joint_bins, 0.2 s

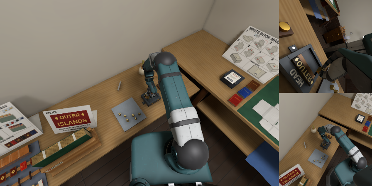R joints -9 70 73 77 145, 503 77 82, -19 32 -93, -81 -59 -4, 5, tips 15 33 124, 15 61 125, 7 45 64. Torso joints 785. Base. Head -2 58. Camera 9 171 923, 53 -2 -85, -3 -100 0

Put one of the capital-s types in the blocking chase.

126 135 120 134 135 0 128 128 128 128 128 128 128 128 128 128 128 128 128 128 128
